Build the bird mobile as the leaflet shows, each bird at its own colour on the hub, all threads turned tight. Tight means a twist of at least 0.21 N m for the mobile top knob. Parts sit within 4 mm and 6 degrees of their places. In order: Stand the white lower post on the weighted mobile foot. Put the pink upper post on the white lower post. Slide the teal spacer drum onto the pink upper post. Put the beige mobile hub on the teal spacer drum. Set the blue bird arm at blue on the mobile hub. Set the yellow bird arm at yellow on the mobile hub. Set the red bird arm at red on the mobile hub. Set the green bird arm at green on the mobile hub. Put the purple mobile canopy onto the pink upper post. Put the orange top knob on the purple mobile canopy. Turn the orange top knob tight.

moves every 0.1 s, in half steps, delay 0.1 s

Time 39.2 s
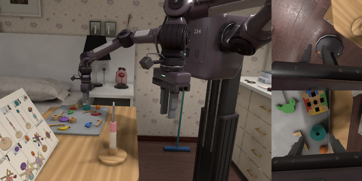C515 R419617602501600500503500600067e485509594 L521557396500600500453500588026e593469386

hold
hold
hold
hold
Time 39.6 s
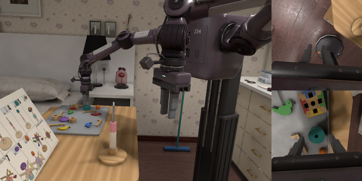C515 R419619602500600500504500600067e484511592 L521557396500600500453500588026e593470386

R503498499
R504502500500494500500
R507510499499482502500
R507518499499476502500
R506526501500478500500
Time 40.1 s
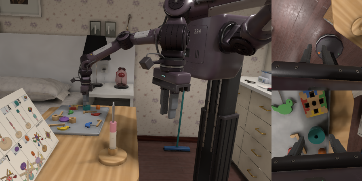C515 R419620602500600500497500600067e485511592 L521557396500600500453500588026e593469386

R503526499500486500500
R502526496
R504518497500498500460
R503508499500500500460
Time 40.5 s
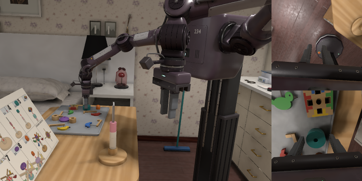C515 R419626602500600500486500599067e483516589 L521557396500600500453500588026e593469386

R504500500500500500460
hold
hold
R503496499499500502460
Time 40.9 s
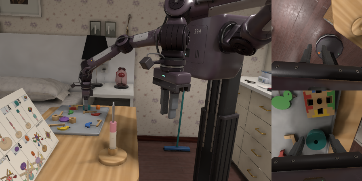C515 R419628602500600500486500599060e483517588 L521557396500600500453500588026e593469386

R503496499501500503490
R503498499500500500490
R503498499500500500490
hold
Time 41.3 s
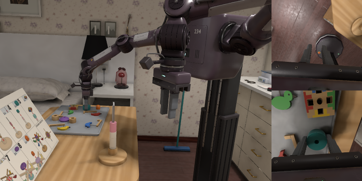C515 R419627602500600500486500599051e483517588 L521557396500600500453500588026e593469386

hold
hold
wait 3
R506496496
hold
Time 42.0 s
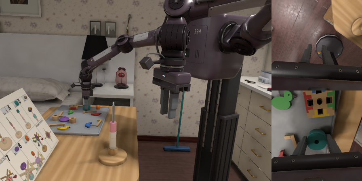C515 R419627602500600500486500599051e483517588 L521557396500600500453500588026e593469386

R504496497
hold
hold
R510472485500496500500
R517448466500490500500
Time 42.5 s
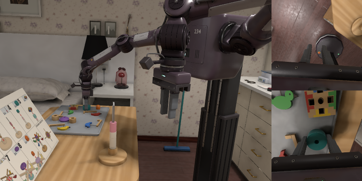C515 R419627602500600500486500599051e484516589 L521557396500600500453500588026e593469386

R526440439500484500500
R534444419500480500500
R536448411500478500500
R535452408501476498500
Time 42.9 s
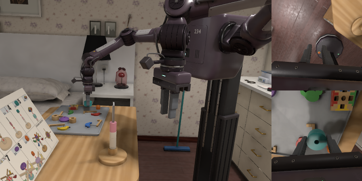C515 R425615587499600500473500596051e488506598 L521557396500600500453500588026e593469386

R535454408501476498500
R535454408500476500500
R537454409498478499500
R538456407498478499500
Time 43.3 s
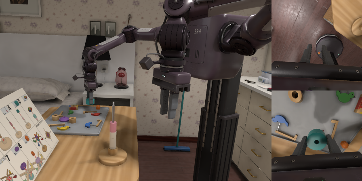C515 R433605567499600500456500590051e491502601 L521558396500600500453500588026e593469386

R539456405500476500500
R538456407501476498500
R536456406501476498500e472482461
R536458406500478500500e472480461
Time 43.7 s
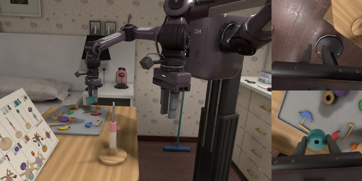C515 R441595547500600500440500580051e488500599 L521557396500600500453500588026e593469386

R536458406500478500500e471484456
R537458409500476500500e470480449
R538460407498476499500e470468440
R538460407498478499500e472458432
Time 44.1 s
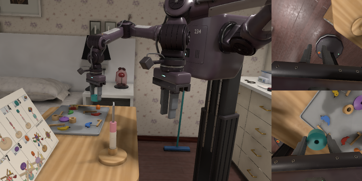C515 R448587526499600500427499568051e483496590 L521558396500600500453500588026e593469386

R537458409500478500500e474454427
R535458408500476500500e479452418
R536460406500476500500e484454416
R537458409500478500500e488466418
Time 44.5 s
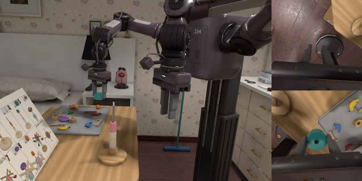C515 R455579508499600500417499556051e478486575 L521558396500600500453500588026e593470386

R537458409500478500500e492472418
R537460409498476499500e502462411
R535460408500476500500e507462410
R535460408500478500500e511472411
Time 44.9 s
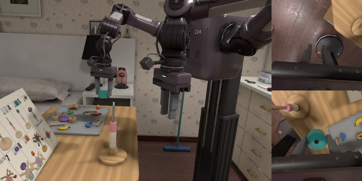C515 R464569485499600500408499539051e477477557 L521558396500600500453500588026e593470386

R538460407498478499500e515480413
R537462409498476499500e524472412
R533462416500478500500e534466414
R529466425500480500500e535476421
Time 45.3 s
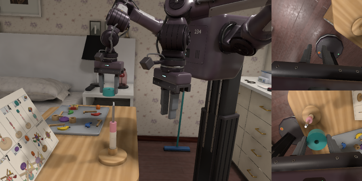C515 R471562467500600500403500524051e481470538 L521558396500600500453500588026e593470386

R526472439500484500500
R520480456497488501500
R509488478
hold
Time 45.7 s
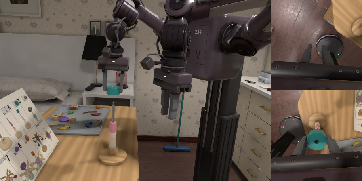C515 R477556452499600500401499511051e487467525 L521558396500600500453500588026e593470386

R500498504500500500500
hold
R504502506
R504512518
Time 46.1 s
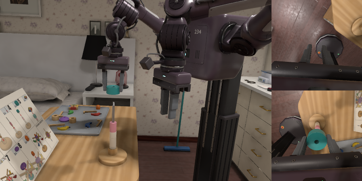C515 R477555452500600500401500511051e488467524 L521558396500600500453500588026e593470386

R502524532
R500530536
R501532530498500499500
R503528517
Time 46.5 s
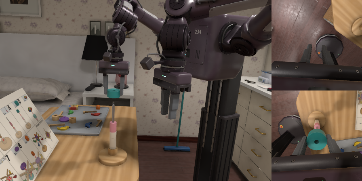C515 R477561457500600500401500511051e485468529 L521558396500600500453500588026e593470386

R503522508
R504512502
hold
hold
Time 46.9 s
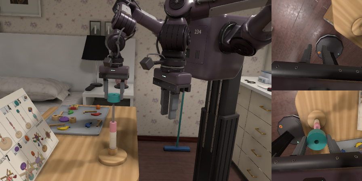C515 R477565458500600500401500511051e483471530 L521558396500600500453500588026e593470386

R500498504
hold
hold
R500498504
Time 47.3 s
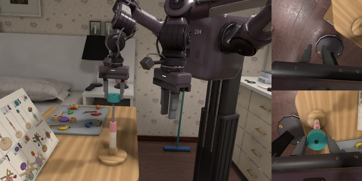C515 R477565458500600500401500511051e483471530 L521558396500600500453500588026e593470386

R499500506
hold
hold
R502498505
hold
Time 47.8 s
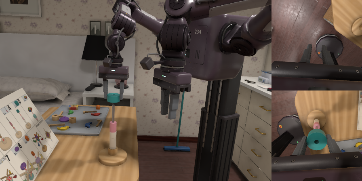C515 R477565459500600500401500511051e483471530 L521558396500600500453500588026e593470386

R501502503
R502506501
R502508501
R501510503
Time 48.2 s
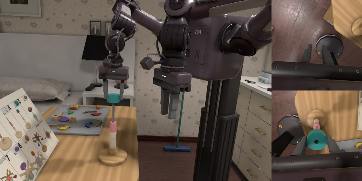C515 R477566459500600500401500511051e483472530 L521558396500600500453500588026e593470386

R500510504
R500510504
R501510503
R501510503
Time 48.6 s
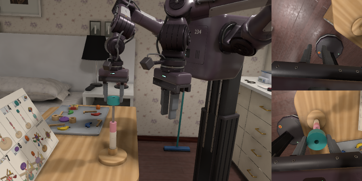C515 R477568459500600500401500511051e482473530 L521558396500600500453500588026e593470386

R503510504
R503510504
R501498503
hold
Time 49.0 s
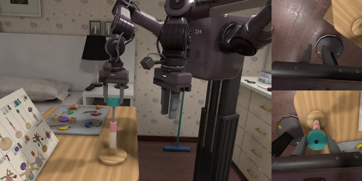C515 R477570458499600499401500511051e482474529 L522557396500600500453500588026e593470386

hold
hold
hold
hold
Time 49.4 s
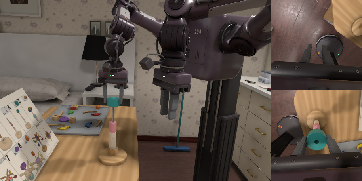C515 R477570458500600500401500511051e482474529 L521558396500600500453500588026e593470386

R502494505
R502490505
R501492503
R501496503
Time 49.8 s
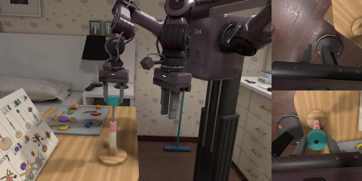C515 R477569459500600499401500511051e482473530 L521558396500600500453500588026e593470386

hold
hold
R501496503
R503492504
R503488504499500497500
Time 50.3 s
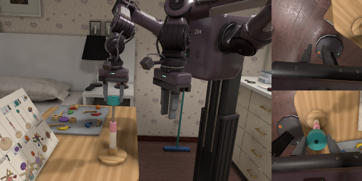C515 R477568459500600500401500511051e482473530 L521558396500600500453500588026e593470386

R501486503
hold
R502502501
R504510502
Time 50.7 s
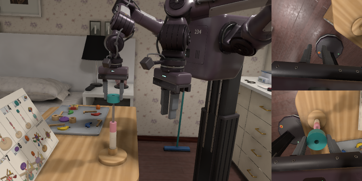C515 R477566459501600499401501511051e482472530 L521558396500600500453500588026e593470386

R501510503
R501510503
R501510503
R503510504
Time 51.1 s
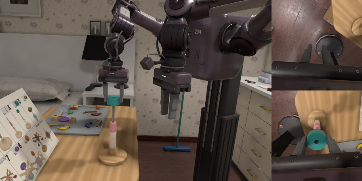C515 R477569458501600499401501511051e482474530 L521558396500600500453500588026e593470386

R502510505
R500508504
R501504503
hold
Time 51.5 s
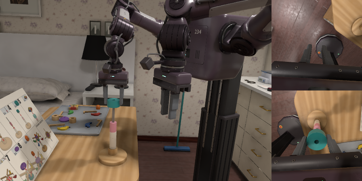C515 R477571458501600499401501511051e482475530 L521558396500600500453500588026e593470386

hold
R501524503
R501552503
R501564503
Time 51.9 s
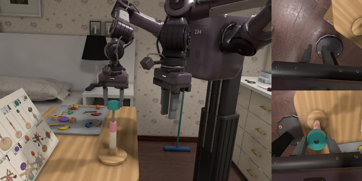C515 R477575458501600499401501511051e481476529 L521558396500600500453500588026e593470386

R501560503e496530485
R501548503
R501532503
R503514504
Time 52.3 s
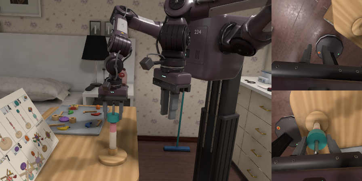C515 R477587458501600499401501511051e480483526 L521558396500600500453500588026e593470386

hold
hold
hold
R501500503500500500514
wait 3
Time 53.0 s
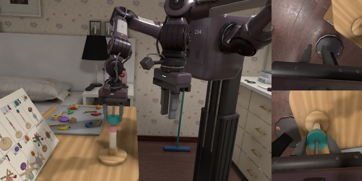C515 R477588458501600499401501511051e480484526 L521558396500600500453500588026e593470386

hold
hold
hold
hold
R498472513500500500507
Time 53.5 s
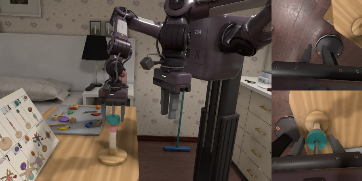C515 R477588458501600499401501511065e480484526 L521558396500600500453500588026e593470386

R493452528
R481464560
R473486589500498500500e486480578
R468500603500496500500e487486583
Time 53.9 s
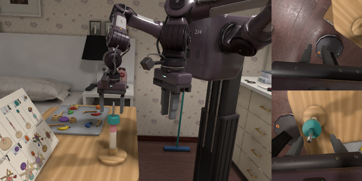C515 R475582464501600500401501511072e479480533 L521558396500600501453499588026e593470386

R468506603e492494583
R469510601500498500500e494506582
R470510599500498500500e495520589
R468510600500498500500
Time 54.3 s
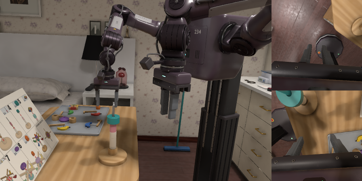C515 R466583489501600499400501509072e476478553 L521558396500600500453500588026e593470386

R468512600500496500500e507524584
R469512601e512530582
R469514601502498501500e517528578
R470516599502498501500e521532573
